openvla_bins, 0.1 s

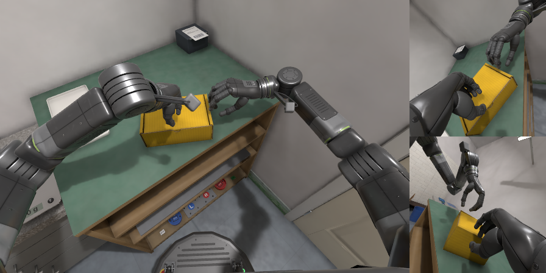R 40 -84 594, -68 53 51, -73 -38 -57, 23, tips 15 23 124, 21 70 125, 5 53 120, -13 70 122, -27 72 109. L -85 -57 527, 2 52 85, -20 84 -51, 26, tips 15 -26 125, 21 -66 126, 4 -67 126, -12 -67 122, -28 -70 109. Base. Head -2 52. Camera 1365, -1 -58 -82

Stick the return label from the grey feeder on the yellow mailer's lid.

122 123 123 130 147 133 80 128 128 128 128 128 128 127 132 128 128 128 128 128 128 128 114 121 125 132 140 144 58 128 127 127 128 129 127 128 128 128 128 128 128 128 128 128 128 128 128 128 128
